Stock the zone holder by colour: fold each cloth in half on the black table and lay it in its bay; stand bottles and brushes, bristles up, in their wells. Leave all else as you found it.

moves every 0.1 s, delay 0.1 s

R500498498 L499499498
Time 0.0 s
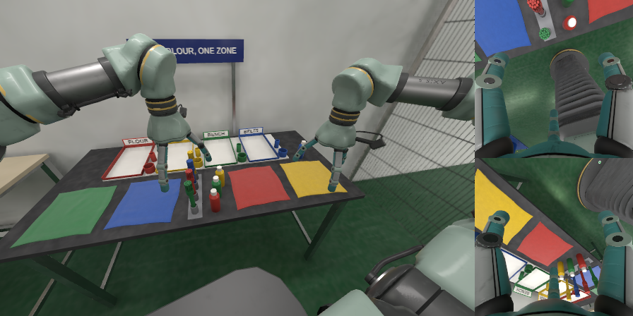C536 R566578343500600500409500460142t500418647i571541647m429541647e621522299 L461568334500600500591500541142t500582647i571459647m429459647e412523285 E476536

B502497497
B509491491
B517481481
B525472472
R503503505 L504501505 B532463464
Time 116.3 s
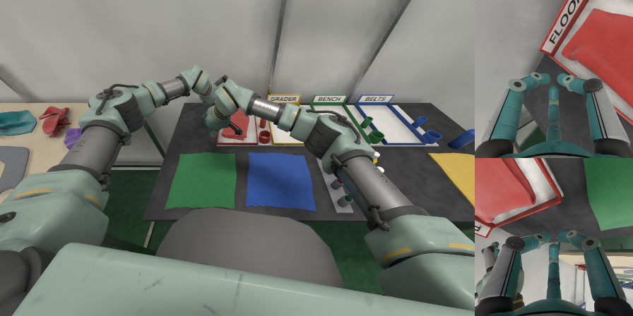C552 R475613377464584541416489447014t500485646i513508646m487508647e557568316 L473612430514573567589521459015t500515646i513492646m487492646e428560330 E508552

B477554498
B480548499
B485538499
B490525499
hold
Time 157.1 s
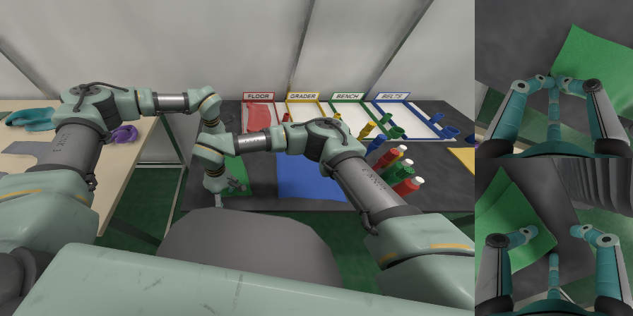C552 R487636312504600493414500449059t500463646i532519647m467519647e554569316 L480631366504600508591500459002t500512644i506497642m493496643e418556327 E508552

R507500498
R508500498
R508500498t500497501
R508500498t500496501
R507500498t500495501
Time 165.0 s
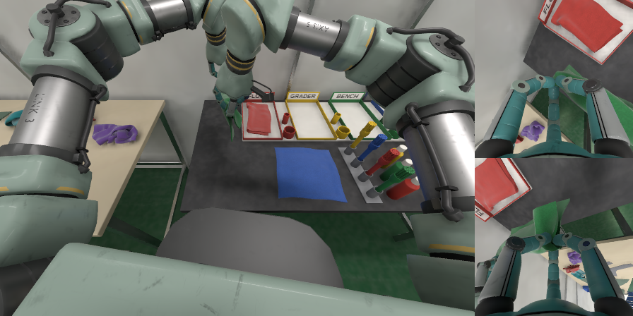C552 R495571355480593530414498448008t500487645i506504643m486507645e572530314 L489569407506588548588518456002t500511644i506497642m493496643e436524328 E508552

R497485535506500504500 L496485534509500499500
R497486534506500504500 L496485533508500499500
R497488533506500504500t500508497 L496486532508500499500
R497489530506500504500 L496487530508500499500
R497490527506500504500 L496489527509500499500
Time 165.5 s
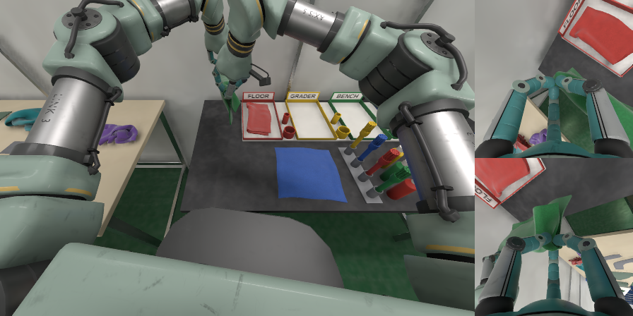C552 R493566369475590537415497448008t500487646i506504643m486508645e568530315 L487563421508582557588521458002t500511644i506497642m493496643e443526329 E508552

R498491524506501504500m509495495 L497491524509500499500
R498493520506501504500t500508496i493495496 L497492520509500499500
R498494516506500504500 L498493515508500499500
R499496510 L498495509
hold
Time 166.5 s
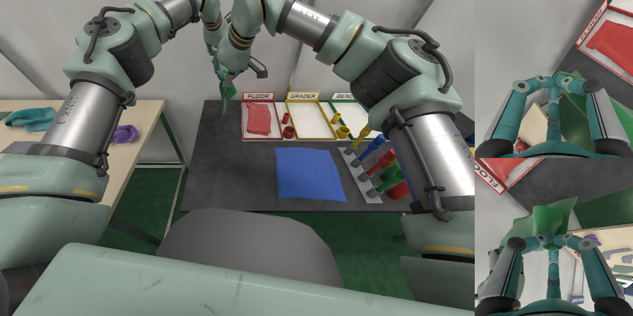C552 R491563378470585544415496448008t500488646i506504643m486507645e566532315 L486560431509575566588525460002t500511644i506497642m493496643e447528330 E508552

L500499496
hold
hold
hold
hold
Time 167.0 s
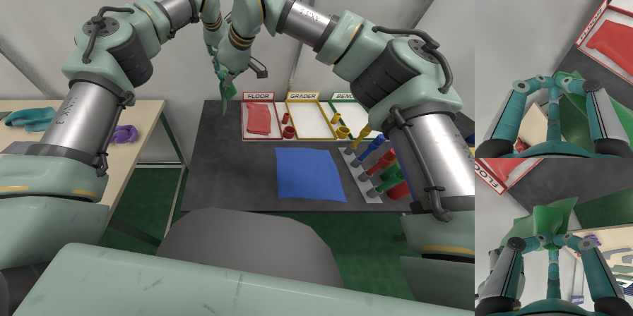C552 R491563378470585544415496448008t500488646i506504643m486507645e566532315 L486560430509575566588525460002t500511644i506497642m493496643e447528330 E508552

L500499497 B500499500
B501495500
B503489500
B504482499
B506475499
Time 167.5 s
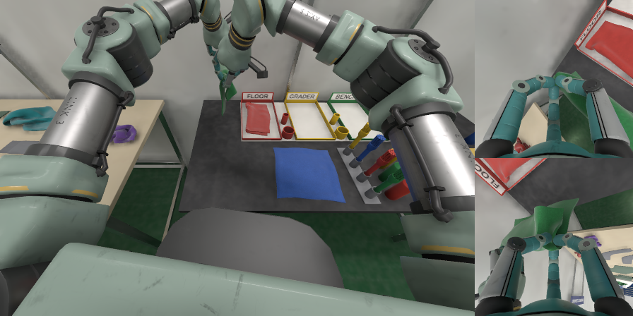C552 R492563378470585544415497448008t500488646i506504643m486507645e568532315 L486561430509575566588524460002t500511644i506497642m493496643e448528330 E508552

B507468499
B509463499
B510457498
B511452498
B512447498
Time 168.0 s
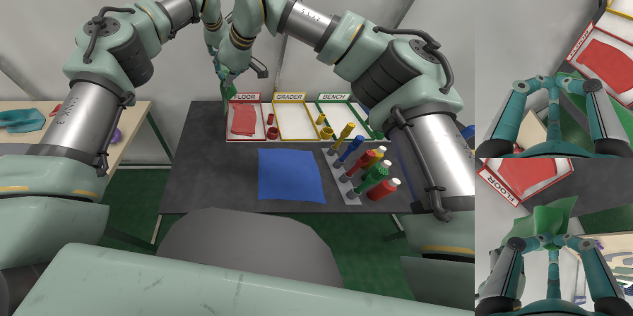C552 R492563378470585544415497448008t500488646i506504643m486507645e567532315 L486561430509575566588525460002t500511644i506497642m493496643e448528330 E508552

B514443498
B515438498
B515434498
B516431497
B516429497
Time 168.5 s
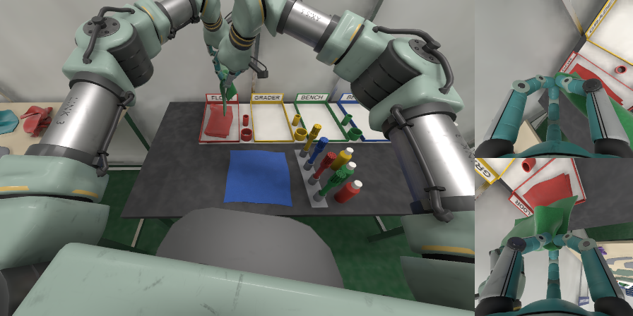C552 R492563378470585544415496448008t500488646i506504643m486507645e567532315 L486561430509575566588525460002t500511644i506497642m493496643e447528330 E508552

B517428497
B517426498
B518425497
R501499499 B517425497
B517426497
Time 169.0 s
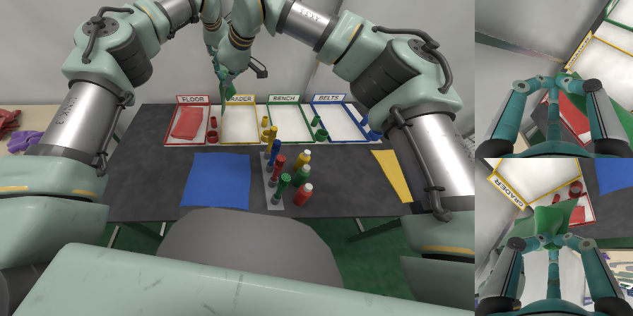C552 R491563378470585544415496448008t500488646i506504643m486507645e566532315 L486561430509575566588525460002t500511644i506497642m493496643e447528330 E508552

B517427498
B517428498
B516430497
B515433497
B515437498
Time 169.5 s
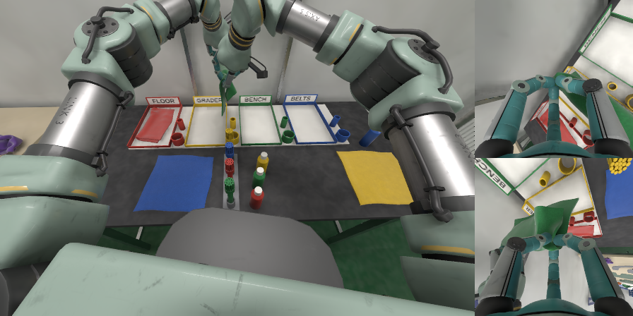C552 R491563378470585544415496448008t500488646i506504643m486508645e566532315 L486561430509575566588525460002t500511644i506497642m493496643e446528330 E508552

B514441498
B513445498
B512450498
B511455498
B509461498
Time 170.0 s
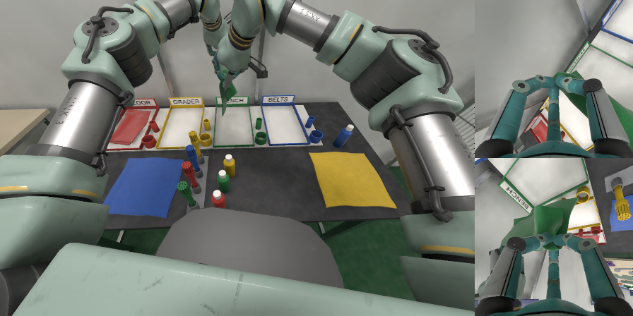C552 R491563378470585544415496448008t500488646i506504643m486508645e566532315 L485561430509575566588525460002t500511644i506497642m493496643e446528330 E508552

B507466499
B506472499
B505479500
L498499497501500500500 B504486500
B502492500
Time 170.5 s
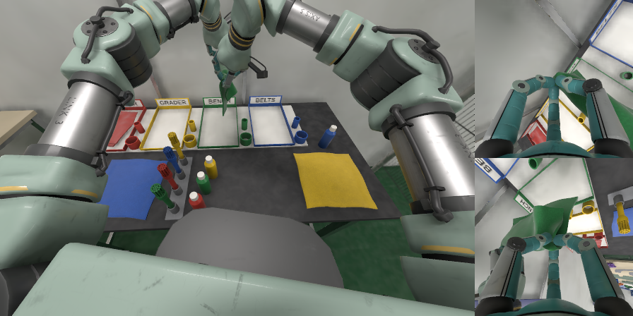C552 R491563378470585544415496448008t500488646i506504643m486508645e565532315 L485560430509575566588525460002t500511644i506497642m493496643e445528330 E508552

hold
hold
hold
hold
hold
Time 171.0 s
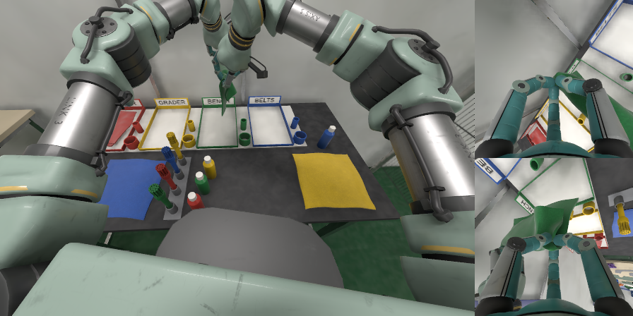C552 R492563378470585544415497448008t500488646i506504643m486508645e567532315 L486561430509574567588525461002t500511644i506497642m493496643e446528330 E508552

hold
hold
hold
Le507495499
Le508490497
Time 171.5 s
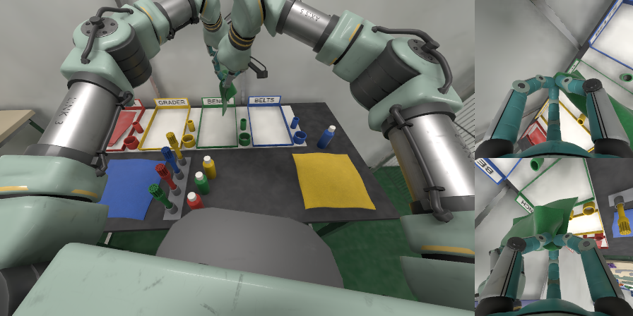C552 R491563378470585544415496448008t500488646i506504643m486508645e566532315 L486561430509574566588525460002t500511644i506497642m493496643e446528330 E508552

Le510488497
Le510489497
Le511490497
Le511490496
L500498497e512491497
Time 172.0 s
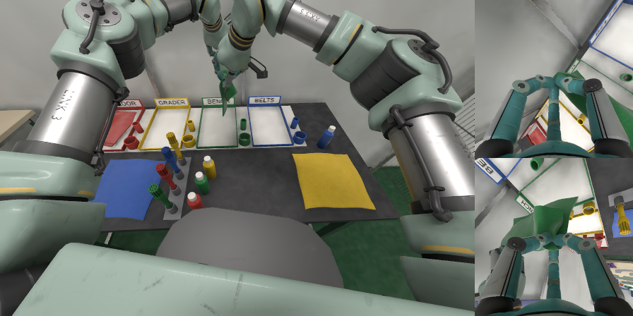C552 R491563378470585544415496448008t500488646i506504643m486508645e566532315 L486561430509574567588525461002t500511644i506497642m493496643e447523328 E508552

Le511495498
hold
hold
hold
hold
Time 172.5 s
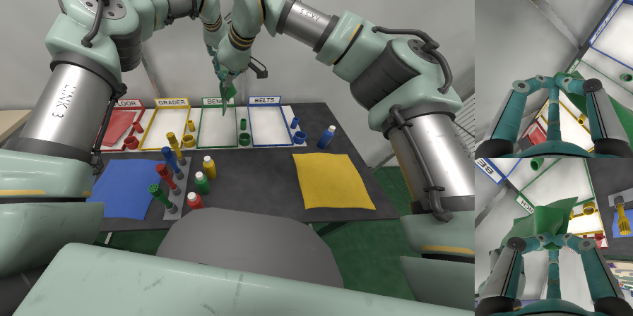C552 R492563378470585544415496448008t500488646i506504643m486508645e566532315 L486561430509574567588525460002t500511644i506497642m493496643e449519327 E508552

hold
hold
hold
hold
hold
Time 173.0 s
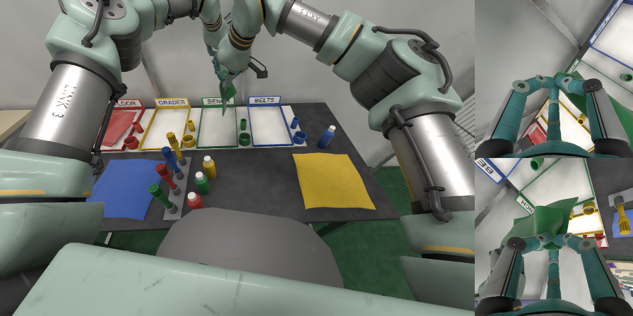C552 R492563378470585544415496448008t500488646i506504643m486508645e566532315 L486561430509574567588525460002t500511644i506497642m493496643e449519327 E508552

hold
hold
hold
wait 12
R502507499 L501508498
R504516501500499500500 L502517499501499500500
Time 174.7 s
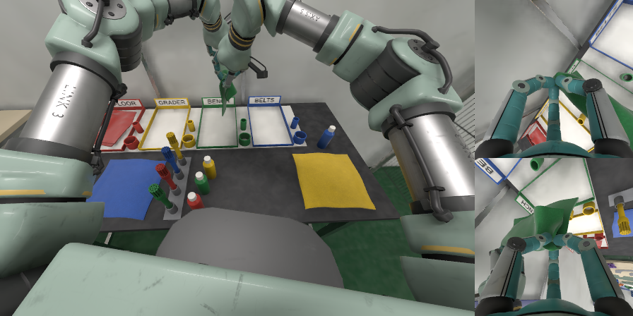C552 R492563378470585544415496448008t500488646i506504643m486508645e566532315 L486561430509574566588525460002t500511644i506497642m493496643e449519327 E508552

R506526502 L502527500501499499500
R507531503 L502531502502499499500
R507534503500499500500 L502535502
R507536503 L502537502
R507537503500499500500 L502538501501499499500
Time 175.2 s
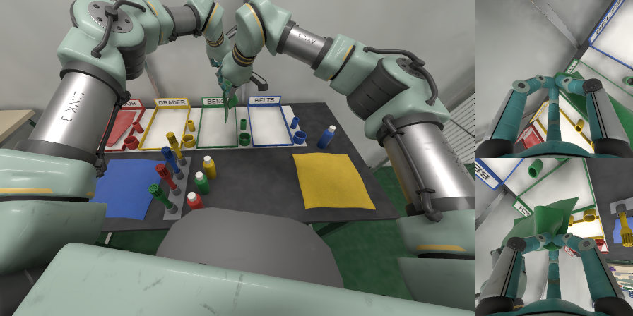C552 R494576380469585543415496447008t500488646i506504643m486508645e569540316 L486574432509573568589525462002t500511644i506497642m493496643e448525329 E508552

R506537503 L502539501502499499500
R506537503500499500500 L501539501
R506537503 L501538501502499500500
R505534502500498501500 L501536500501499499500
R505531502 L502533500501499499500
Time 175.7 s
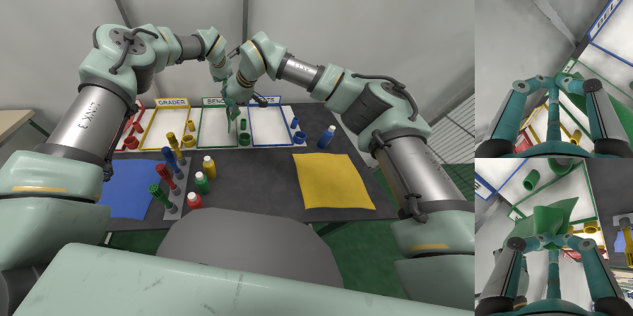C552 R496591382469585542416496446008t500488646i506504643m486507645e572551317 L487590433508572569590525464002t500511644i506497642m493496643e449533331 E508552

R503527501 L501529499501499499500
R502524500501499500500 L501525498502499500500
R501520499 L500521498
R500517498 L499518497
R499513498 L497516497
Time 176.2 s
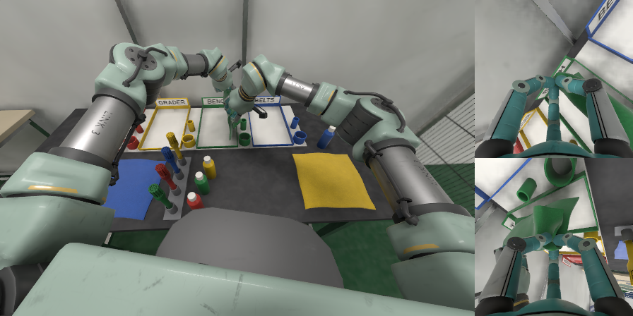C552 R497601383468585542417496444008t500488646i506504643m486507645e573558316 L487601434508571570590525465002t500511644i506497642m493496643e449540332 E508552

R498512498 L495513497
R497511498 L494512496
R496510498 L493510496
R494508498 L492508496
R493507498 L491507497
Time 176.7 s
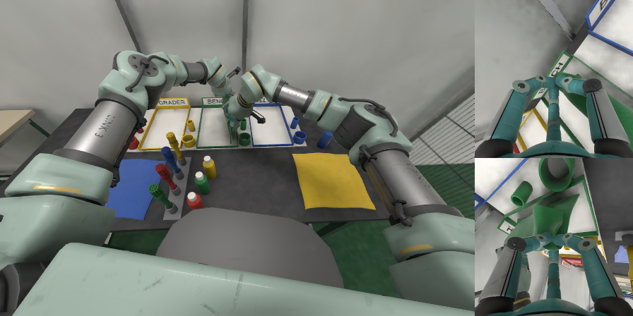C552 R495606382468585542417496444008t500488646i506504643m486507645e571561316 L485606434508571570590525465002t500511644i506497642m493496643e448542332 E508552

R491507498 L489506497e493513501
R490507498 L488505496e490513501
R489507498 L487505496e489514501
R490507498 L487505496e490513501
R492509498 L489505497e494511500
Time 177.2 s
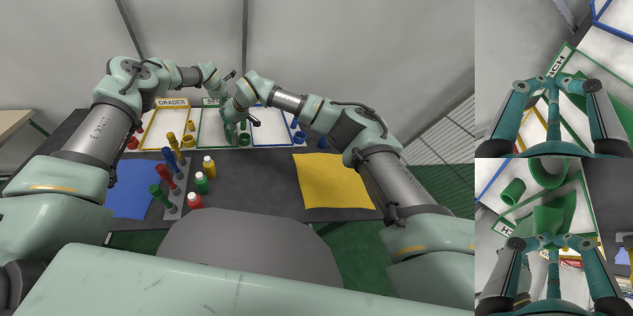C552 R491610382468585542417496444008t500488646i506504643m486507645e568563316 L480609434508571570590525465002t500511644i506497642m493496643e443545332 E508552

R495510498 L491505497
R496511498 L493505497500500500500
R497512498 L494506496
R496511498 L493506497
R496511498 L492506497
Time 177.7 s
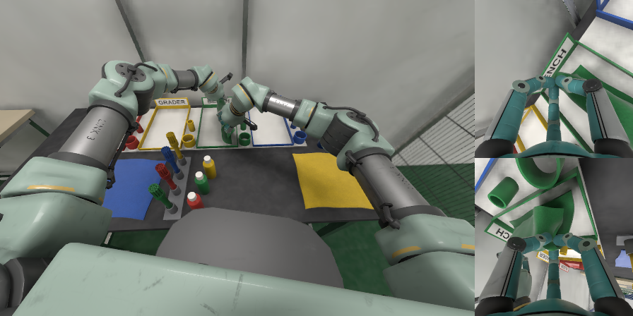C552 R489615382468585542417496444008t500488646i506504643m486507645e566566316 L477612433508571570590524465002t500511644i506497642m493496643e440547332 E508552

R494509498 L491506497
R493508498 L491505497
R490506498 L490504496
R487505498 L490504496
R486505497 L489504496
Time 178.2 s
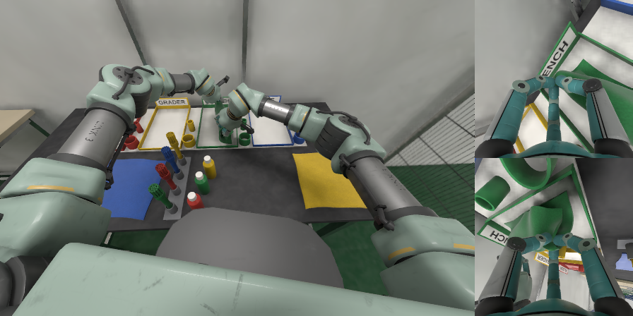C552 R485618382468585542417496444008t500488646i506504643m486507645e562568316 L473614433508571570590524465002t500511644i506497642m493496643e437548332 E508552

R485506497 L489506496
R485507497 L488507496
R484509498 L488509496
R485510498 L488510497
R484511497 L488511497
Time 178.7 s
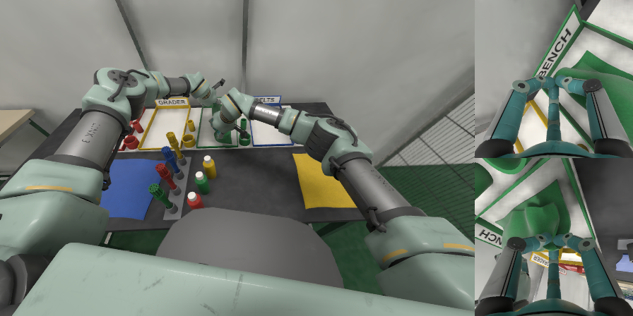C552 R479622382468585542417496444008t500488646i506504643m486507645e556570316 L468618433508571570590524465002t500511644i506497642m493496643e434550331 E508552

R486511498 L488511497
R486510497 L489512496
R489510498 L491513496
R490509497 L492514496
R493509498 L493514497
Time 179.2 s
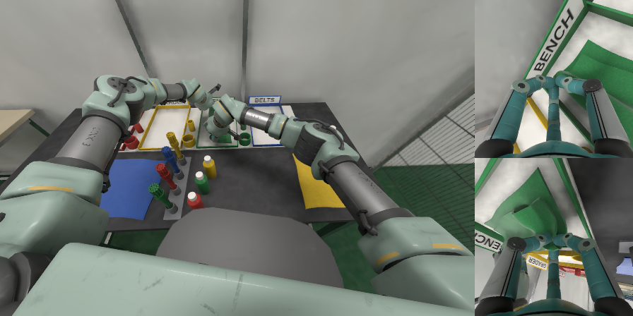C552 R474627381468585542417496444008t500488646i506504643m486507645e550573315 L463624433508571570590524465002t500511644i506497642m493496643e432554331 E508552

R493508498 L493514497
R494508498 L494514497
R495507498 L495513496
R497506498 L496511496
R498504498 L497508496
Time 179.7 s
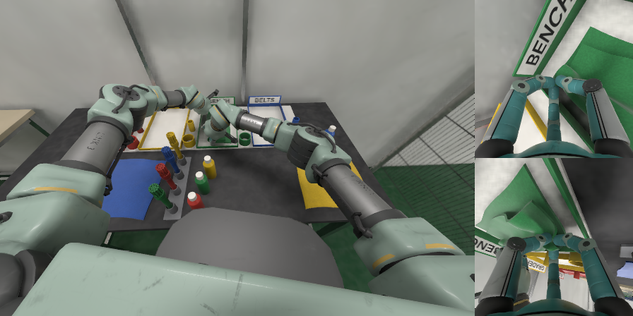C552 R471631381468585542417496444008t500488646i506504643m486507645e547575314 L461630433508571570590524465002t500512644i506497642m493496643e432559331 E508552

L498504497
hold
hold
hold
L500501497
R500498499 Lt500486493i484509489m516510489
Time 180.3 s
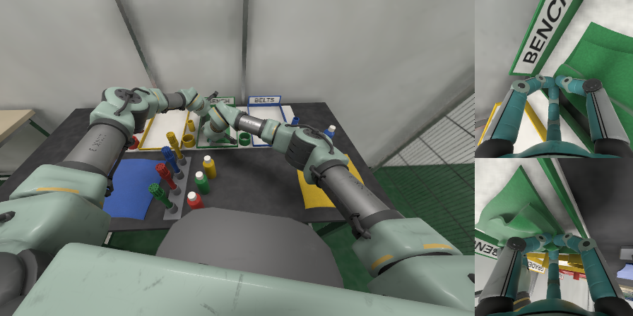C552 R470632381468585542417496444008t500488646i506504643m486507645e546576314 L460631433508571570590525465002t500512644i506497643m493496643e432560331 E508552

Rt500505498i496497499m507496497 L500500498t500490495i488507492m512507492
R500497498t500498500i504502502m502500500 Lt500491496i489506494m511506494
R500496498t500494501i509505503m498502501 L499499498t500494497i494503496m506504496
R500495498t500494501i511506503m497502501 L499498498t500502500i503498501m497498500
R500495498t500491501i513507502m494504501 L499497497t500509502i512493503m489493503
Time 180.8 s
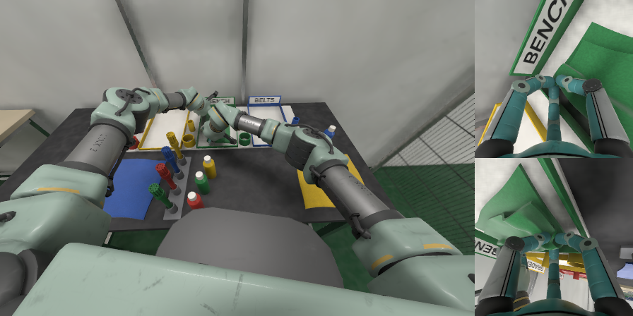C552 R470631381468585542417496444018t500482647i513508646m485509646e546576314 L460631433508571570590524465004t500513645i507496643m492496644e432560331 E508552

R500495497t500496500i506503501m496502501 L498496497t500507502m490494503
R500495497t500494500i506503500m494503500 L498496497t500512502i514492503m483490504
R500495497t500497500i502501500m497501500 L497496497t500504500i505497501
R500493496t500496500i503502500m496502500 L497494496t500506500i506496500m481488503
R499492496t500497500i503502500 L496493495t500502500i502498500m481489503
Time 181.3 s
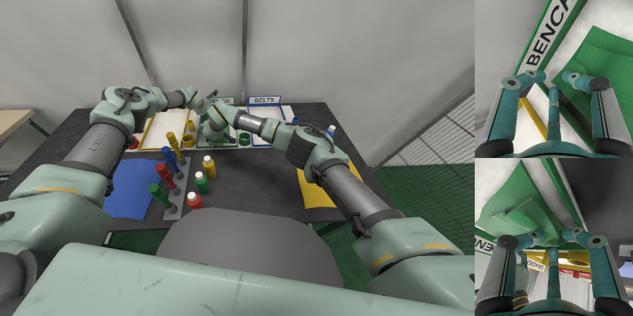C552 R469629381468585543417496444034t500475647i521512647m478512647e546575314 L460629434508571570590525465030t500524647i521488647m483489645e432559331 E508552

R499489496t500497500m497502500 L498491494t500504500i503498500m481490502
R499486496t500497500i503502500m497502500 L499489493t500503500i503498500m483493502
R500483495m498501500 L499486492
R500481494t500498500i502501500m498501500 L498483491t500502500i503499500m488495501
R500481494 L500481490t500502500i502499500m493497501
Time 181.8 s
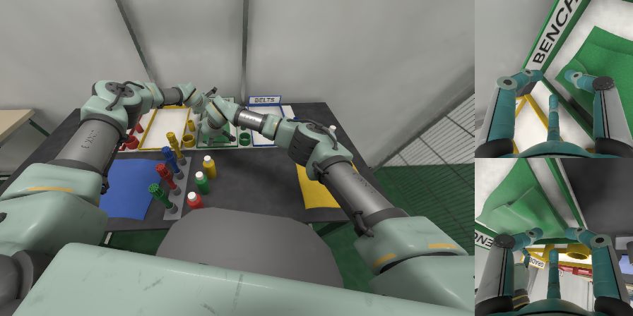C552 R469625379468585543417496444042t500471647i525514647m475514647e547572315 L459625432508571570590525465050t500529647i525485647m464480647e429554330 E508552

R501482494 L501480490m505503500
R502482495 L502481490m510505500
R503482495 L503481490m510505499
R503481495 L503480489m507503499
R504480494 L503480489
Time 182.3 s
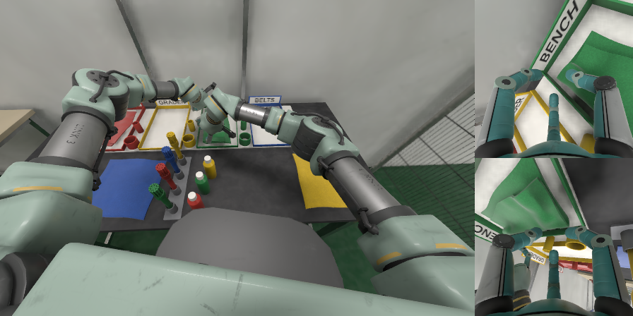C552 R470618378468585543417496444044t500470647i526515647m474515647e549568316 L459618429508571570590525465046t500530647i526485647m472484647e425548329 E508552

R504480494 L503480488m502501500
R505481495 L504481488
R505484495 L504483489e494494498
R505486496 L503487491e495500499
R503491497 L503491494
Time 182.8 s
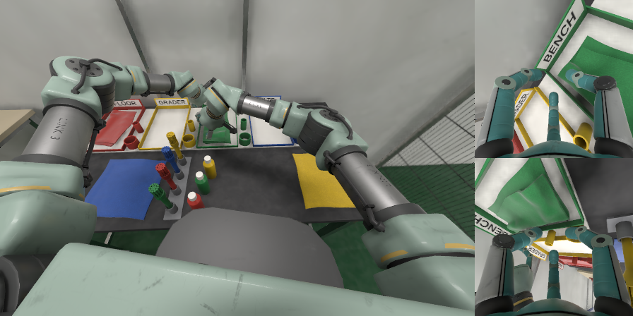C552 R471612376468585543417496444044t500470647i526515647m474515647e552564317 L461612426508571570590524465045t500530647i526485647m474485647e421543328 E508552

hold
hold
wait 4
L501497498
hold
hold
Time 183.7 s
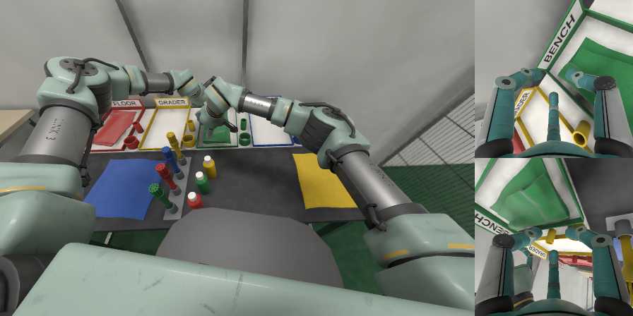C552 R471611376468585542417496444044t500470647i526515647m474515647e552563317 L461611425508571570590524465045t500530647i526485647m474485647e420543328 E508552

R504502500t500503499i496498499m503498499 L505502499t500497499i497502499m503502499
R506506502t500508498i490495497m510495497 L509506500t500492497i490506496m510506496
R509510505501500501500t500505500i495497500m505497500 L513510502t500495500i496502500m504503500
R510512506t500501500i498499500m502499500 L515512502i498501501m502502501
R511514507t500507498i491495497m509495497 L517514502t500499502i500500502m500500502
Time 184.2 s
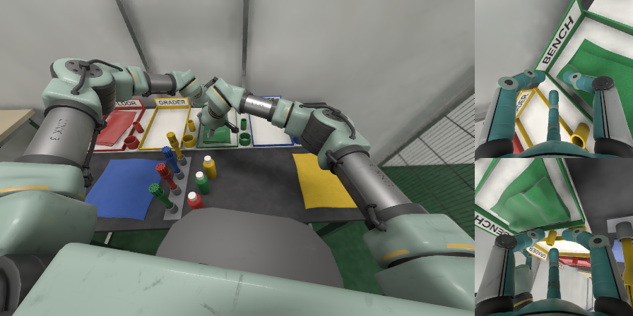C552 R473613377468584543417496444031t500476646i519511646m480512646e554565317 L463613426508571570590524465032t500525646i521488645m480488645e424545329 E508552

R512515507501500501500t500504501i497498501m503498501 L517515502499500500500t500496501i497501501m503502501
R512516506t500503501 L517516503t500495500i496502500m504502500
R512516506501500501500t500502501i499499502m501500502 L517517503t500494500i496502500m505502500
R511516506502500501500t500505500i496498500m504498500 L517516503t500494500i496503500m505503500
R511516506i495497500m505497500 L515516502t500495500i496503500m504503500
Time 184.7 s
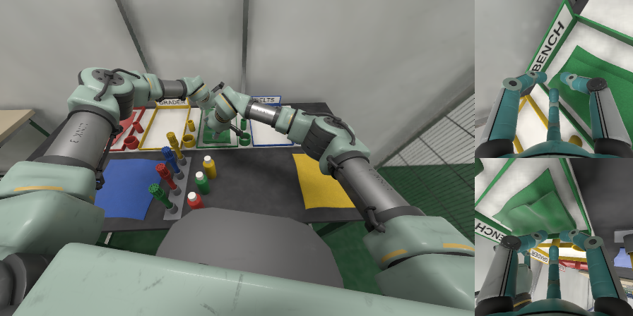C552 R477619380466584544417496444021t500481646i516509647m484509647e556570316 L470620428508572569590524465023t500519647i517490647m483490647e431551331 E508552

R510516506t500505500i495497500m504497500 L514515502t500495500i496503500m505503500
R509515505501500501500t500505500i496497500m504497500 L512516502t500495500i496502500m505503500
R507515504501500501500t500505500i495497500m505497500 L510514502t500495500i496502500m505503500
R506514503t500505500i495497500m505497500 L508514501t500495500i495502500m505503500
R504512502501500501500t500505500i495497500m505497500 L506512500500500500500t500495500i495503500m505503500
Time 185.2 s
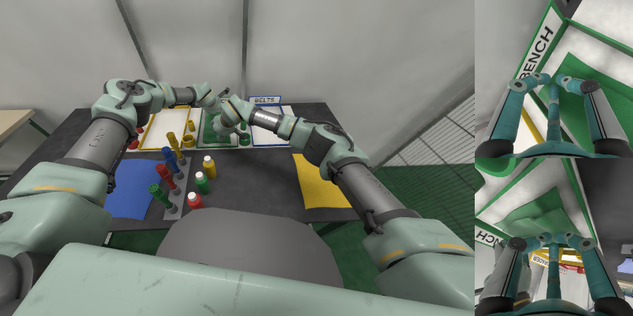C552 R480626383466583545417496444007t500488646i510505647m490506647e557575315 L474626430508572569590524465009t500512647i512493647m489494647e437556332 E508552

R503512501t500505500i495498499m505497499 L504512500t500494500i495503500m505503500
R502511500t500505500m504498499 L503510500i495503500
R502510500t500504498i493496497m506497497 L503510499t500498499i496502499m503502498
R501508500t500504497i493495496m507496496 L502508499t500494497i494504497m508505496
R501506499t500504497i492495496 L501506499t500487493i486509491m516510490
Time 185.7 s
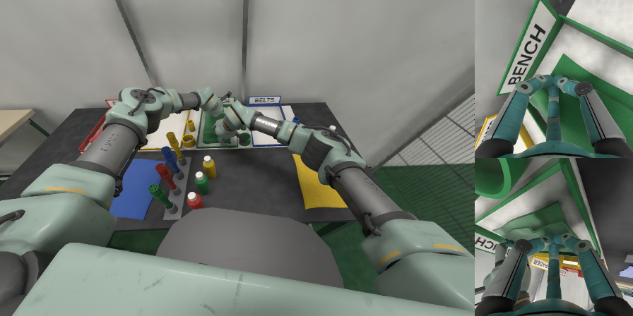C552 R481632384465582545417495444000t500493647i506504648m493504648e557579314 L476632431508572569590524465000t500507648i507496648m493496648e441562332 E508552

R503503499t500512494i484491490m516491490 L503503498t500480488i477513483m525514482
R505502499t500519489i475486481m525486482 L504501497t500477485i473516478m528517477
R507501500t500522486i472484477m528484477 L506500497
R507500500 L507499497m527517477
R507500499 L507499498i474515478
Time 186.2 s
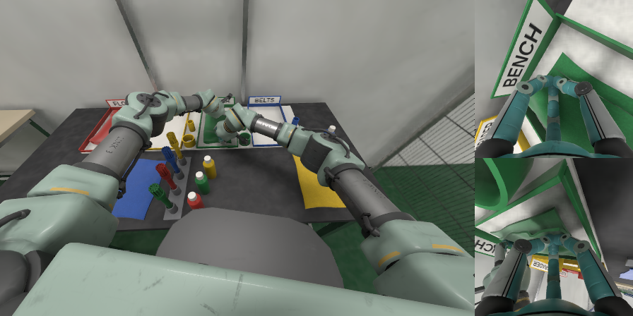C552 R482633385465582545417495444000t500494646i504503647m494503647e558579314 L477633432508572569590524465000t500505647i506496647m496496647e444563332 E508552

R507500499 L507499498
R507500499 L507499497
R508499499 L507499497
R508499499 L507499497
R508499499 L507499497
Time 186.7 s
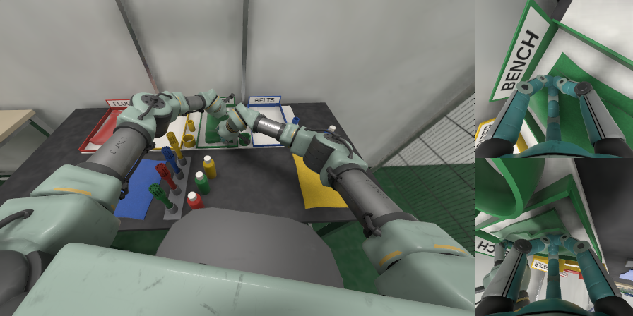C552 R484633385465582545417495444000t500494646i504503647m494502647e560580313 L479633432508572569590524465000t500505647i506496647m496496647e446564332 E508552

R507500499 L507499497
R507500499 L506499497
L505499497
hold
hold
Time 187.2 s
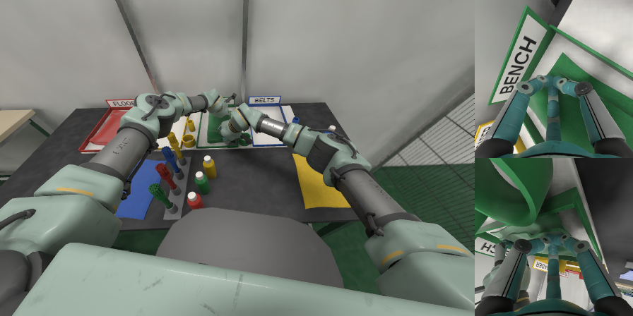C552 R486633385465582545417495444000t500494646i504503647m494502647e562580313 L481633432508572569590524465000t500505647i506496647m496496647e448564332 E508552

hold
hold
R502496498 L501495496
R502492498i474484478m527485478 L501491495i474515479
R501487498t500515490i480488484m521489484 L500486495t500484490i480512485m520513484
R500483497t500505497i493495494m508496494 L499482495t500495496i492505494m507505494
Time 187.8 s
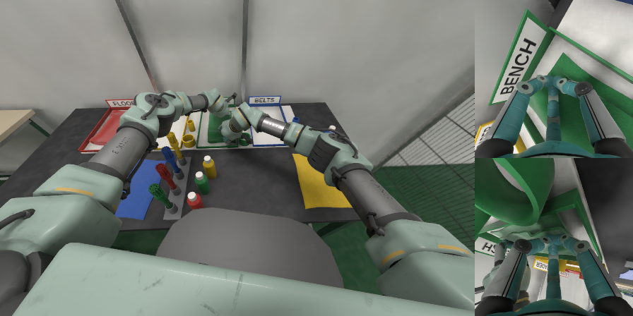C552 R487632385465582545417495444000t500494646i504503647m494503647e562579313 L482632432508572569590524464000t500505647i506496647m495496647e447563332 E508552

R500481497t500497500i503501499m498502499 L499480495t500504500i502499500m497499499
R500481496t500496501i504502500m497503500 L498480494i502499500
R498481496t500495500i505503500m496503500 L497480494t500506500i504497500m495498500
R496481495t500496500i504502500 L495481493t500504500i503498500
R492481494t500495500i505503500m496503500 L490480493t500505500i505497500m495497500
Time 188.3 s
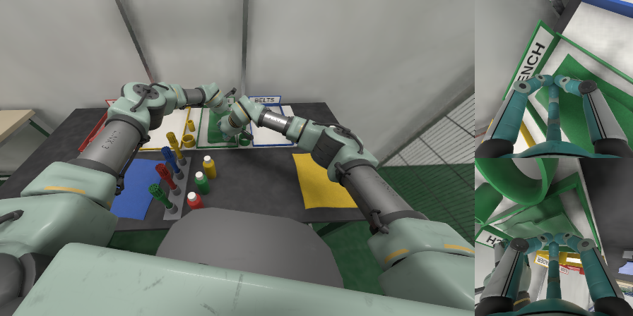C552 R486625384465582545417496444007t500488646i510506647m490506646e563575314 L481625431508572569590524465007t500512647i510494647m490494647e442556332 E508552

R488481493 L485481492
R486481493t500496500i505502500m495503500 L481480492t500505500i505497500m495497500
R484481493t500497500i504502500 L477481492i503498500
R484482492t500495500i504502500m495502500 L477482492t500505500i504498500m495498500
R484484492i503502500 L478484492i503498500m497498500
